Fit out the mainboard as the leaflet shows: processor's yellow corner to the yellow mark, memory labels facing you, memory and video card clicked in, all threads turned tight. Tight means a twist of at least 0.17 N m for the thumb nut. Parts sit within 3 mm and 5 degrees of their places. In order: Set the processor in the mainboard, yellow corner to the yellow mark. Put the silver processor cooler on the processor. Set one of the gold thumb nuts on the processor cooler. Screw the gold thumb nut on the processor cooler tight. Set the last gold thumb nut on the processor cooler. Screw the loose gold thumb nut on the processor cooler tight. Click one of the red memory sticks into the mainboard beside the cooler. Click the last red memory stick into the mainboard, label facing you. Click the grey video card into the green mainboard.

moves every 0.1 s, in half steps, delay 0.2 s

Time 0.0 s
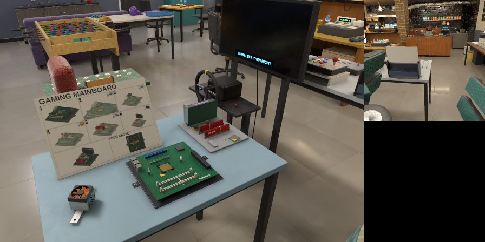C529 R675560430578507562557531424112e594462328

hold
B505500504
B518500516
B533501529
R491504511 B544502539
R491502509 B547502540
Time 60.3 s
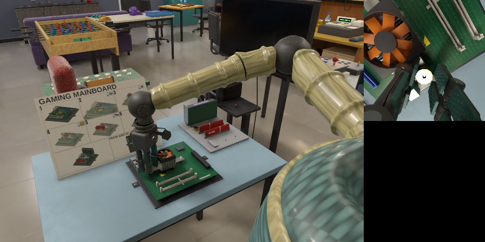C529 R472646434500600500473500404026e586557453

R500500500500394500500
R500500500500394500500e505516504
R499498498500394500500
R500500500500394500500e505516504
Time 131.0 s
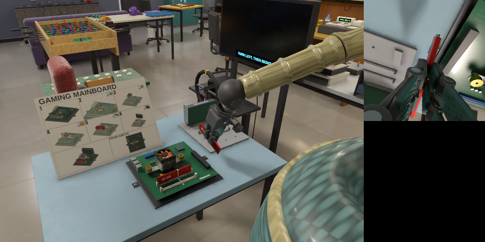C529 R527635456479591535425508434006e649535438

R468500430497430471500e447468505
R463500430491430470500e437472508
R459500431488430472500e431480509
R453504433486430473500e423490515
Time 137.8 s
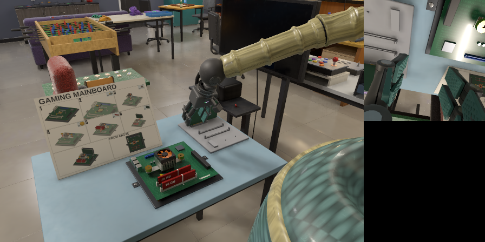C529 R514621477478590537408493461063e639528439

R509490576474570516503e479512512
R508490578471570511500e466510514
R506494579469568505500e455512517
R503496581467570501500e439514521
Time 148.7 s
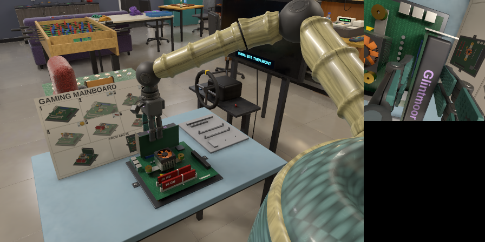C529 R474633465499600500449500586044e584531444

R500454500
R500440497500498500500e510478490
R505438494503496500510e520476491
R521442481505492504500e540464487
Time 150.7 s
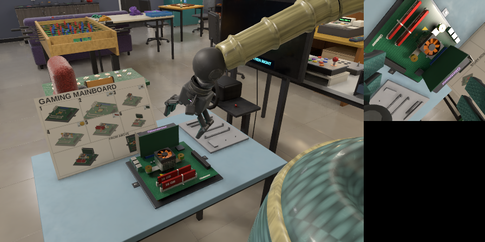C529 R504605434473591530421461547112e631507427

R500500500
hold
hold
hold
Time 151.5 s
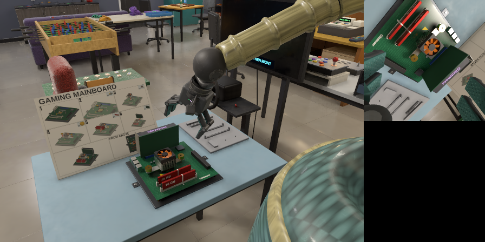C529 R504605434472591530421461547112e631507427

hold
hold
hold
hold
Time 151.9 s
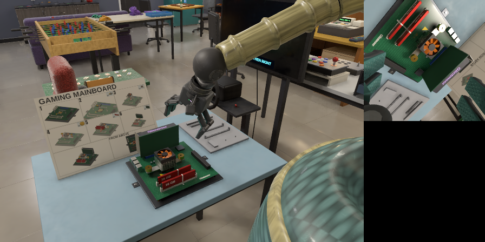C529 R504605434472591530421461547112e631507427

done
